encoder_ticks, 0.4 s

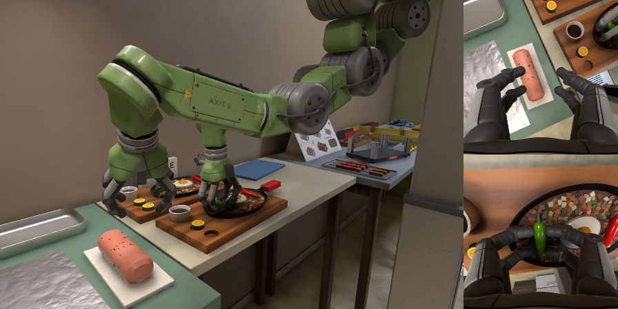R joints -62 42 16 21 144 103 -61, 345 278 35, 0 -12 -99, 2 -99 12, 12, tips 18 -15 130, 18 13 129, -18 12 129, -18 -12 129. L joints 78 -16 69 51 85 -140 50, 285 552 150, 45 -21 -86, -43 -90 0, 49, tips 18 33 147, 18 -33 147, -18 -33 147, -18 33 146. Torso joints 833. Base. Camera -191 801 365, 67 -70 -23, -72 -69 1
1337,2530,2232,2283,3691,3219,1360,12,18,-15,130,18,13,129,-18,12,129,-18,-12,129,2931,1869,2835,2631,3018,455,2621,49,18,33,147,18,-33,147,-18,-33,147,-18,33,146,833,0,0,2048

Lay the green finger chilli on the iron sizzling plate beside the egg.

1337,2527,2235,2284,3691,3218,1359,12,18,-16,130,18,13,129,-18,12,129,-18,-12,130,2931,1869,2835,2631,3018,455,2620,49,18,32,147,18,-33,147,-18,-33,146,-18,33,147,833,0,0,2048
